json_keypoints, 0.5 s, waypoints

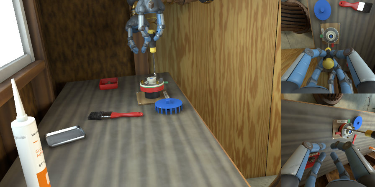R 632 -531 1145, 5 42 -90, 77 57 31, 30, tips 0 -25 179, 24 0 179, 0 25 179, -25 0 179. L 600 -352 1224, 0 0 -100, 81 59 0, 26, tips 0 23 177, 21 0 176, 0 -23 178, -22 0 177. Base. Camera 863 868 1383, -14 -94 -32, -98 18 -9
{"right": {"points": [626.6, -582.0, 1253.5, 613.4, -545.3, 1137.3, 651.5, -517.0, 1152.6], "thumb": [0.0, -24.9, 178.8], "index": [24.5, 0.1, 178.8], "middle": [0.4, 24.6, 179.0], "ring": [-24.9, -0.1, 178.6]}, "left": {"points": [600.3, -352.1, 1343.9, 618.7, -338.7, 1223.9, 581.2, -366.2, 1224.0], "thumb": [0.0, 22.9, 177.4], "index": [21.2, -0.1, 176.5], "middle": [0.0, -23.2, 177.6], "ring": [-22.4, 0.3, 176.8]}, "base": [0.0, 0.0, 0.000]}

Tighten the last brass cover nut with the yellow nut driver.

{"right": {"points": [625.9, -581.7, 1253.3, 613.2, -544.9, 1137.1, 650.9, -517.0, 1152.3], "thumb": [0.0, -24.3, 178.8], "index": [24.1, 0.1, 178.8], "middle": [0.4, 24.2, 179.0], "ring": [-24.5, -0.1, 178.5]}, "left": {"points": [600.5, -352.1, 1344.0, 615.6, -357.5, 1224.0, 585.0, -347.3, 1224.1], "thumb": [0.0, 9.7, 170.4], "index": [4.7, 0.3, 167.1], "middle": [0.1, -3.1, 166.5], "ring": [-3.7, 0.0, 166.1]}, "base": [-0.1, 0.7, 0.001]}
